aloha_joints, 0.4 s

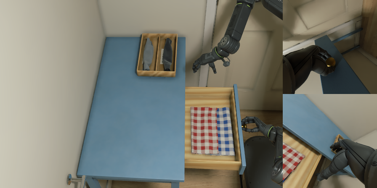R joints 108 50 -127 122 -133 60 -88, 504 -188 913, 0 0 -100, 100 -7 0, 81, tips 13 -11 103, 18 89 104, 3 90 105, -11 90 102, -23 87 86. L joints 32 31 -117 107 -64 -63 31, 302 -2 704, 93 0 -37, 0 100 0, 12, tips 12 -29 103, 18 -53 104, 3 -52 104, -10 -50 102, -23 -52 92. Torso joints 703. Base. Camera 628 892 2154, 11 -60 -79, -99 -8 -8
[0.562, 0.536, -2.034, 1.862, -1.110, -1.099, 0.540, 0.14, 0.012, -0.029, 0.103, 0.018, -0.053, 0.104, 0.003, -0.052, 0.104, -0.010, -0.050, 0.102, -0.023, -0.052, 0.092, 1.893, 0.868, -2.209, 2.124, -2.317, 1.041, -1.529, 1.00, 0.013, -0.011, 0.103, 0.018, 0.089, 0.104, 0.003, 0.090, 0.105, -0.011, 0.090, 0.102, -0.023, 0.087, 0.086, 0.703, 0.000, 0.000, 0.000]

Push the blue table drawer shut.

[0.612, 0.535, -2.006, 1.837, -1.067, -1.044, 0.563, 0.00, 0.014, -0.032, 0.103, 0.017, -0.052, 0.104, 0.003, -0.053, 0.104, -0.011, -0.051, 0.102, -0.023, -0.051, 0.092, 1.893, 0.868, -2.209, 2.121, -2.315, 1.040, -1.531, 1.00, 0.013, -0.011, 0.103, 0.018, 0.089, 0.104, 0.003, 0.090, 0.106, -0.011, 0.090, 0.102, -0.024, 0.088, 0.086, 0.702, 0.000, 0.000, 0.000]
